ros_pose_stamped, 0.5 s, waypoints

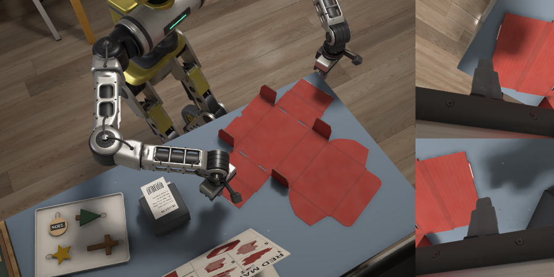R 501 -278 61, 0 0 -100, -1 -100 0, 0. L 510 293 60, 0 0 -100, -2 -100 0, 0. Base. Camera 792 -608 1235, -33 34 -88, 76 65 -4
right_pose: {position: {x: 0.5012, y: -0.2779, z: 0.0611}, orientation: {x: -1.000, y: 0.006, z: -0.001, w: 0.002}}
right_gripper: {position: 0.0000}
left_pose: {position: {x: 0.5104, y: 0.2927, z: 0.0605}, orientation: {x: 1.000, y: -0.009, z: 0.001, w: 0.000}}
left_gripper: {position: 0.0000}
base: {forward: 0.0000, left: 0.0000, turn_left: 0.000}

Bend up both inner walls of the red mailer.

right_pose: {position: {x: 0.5011, y: -0.2763, z: 0.0411}, orientation: {x: -1.000, y: 0.007, z: 0.001, w: 0.001}}
left_pose: {position: {x: 0.5101, y: 0.2924, z: 0.0408}, orientation: {x: 1.000, y: -0.009, z: 0.000, w: 0.000}}
base: {forward: -0.0001, left: 0.0000, turn_left: 0.000}
